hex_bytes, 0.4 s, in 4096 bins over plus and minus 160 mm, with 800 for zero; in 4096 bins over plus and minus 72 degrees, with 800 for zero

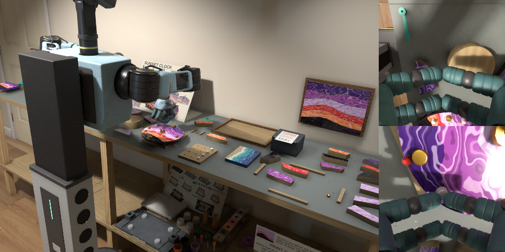R -109 603 1503, -1 100 -3, -76 -3 -65, 2, tips 19 -8 109, 19 10 109, -19 6 108, -19 -6 108. L -333 522 1539, 0 100 0, 57 0 82, 0, tips 19 7 108, 19 -6 108, -19 -6 108, -19 7 108. Base. Camera 649, 1 38 93, 100 -4 0

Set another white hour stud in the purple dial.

7FC7FF824800800800FFF800800800800800800800800800800800800800800800800800800FFF800800800800800800800800800800800800800800800
